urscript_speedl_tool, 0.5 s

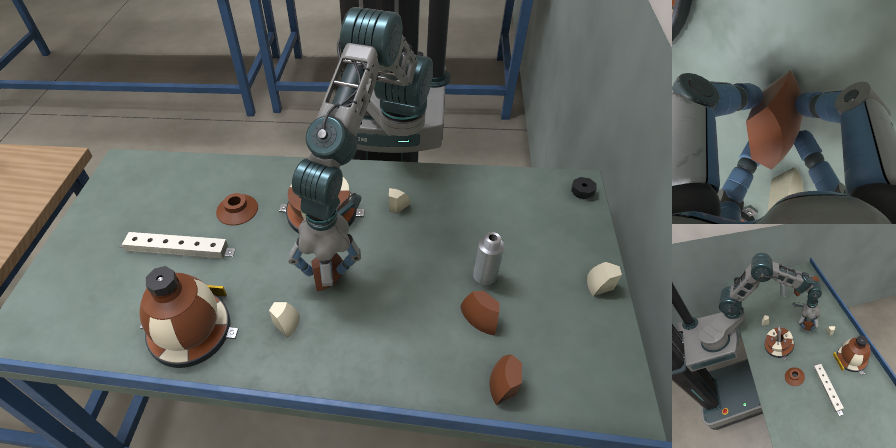R -94 887 671, -3 100 2, 4 2 -100, 48, tips 0 -40 156, 28 0 157, 0 27 156, -39 0 157. Base. Camera 1785, -6 74 67, 100 9 0

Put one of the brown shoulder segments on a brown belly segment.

speedl(in_tool([0.043, -0.126, -0.123, 0.00, 0.00, -0.06]), a=5)
rq_move(202)
set_thumb([0.000, 0.000, 0.000])
set_index([0.000, 0.000, 0.000])
set_middle([0.000, 0.000, 0.000])
set_ring([0.000, 0.000, 0.000])
set_base([0.000, 0.000, 0.000])
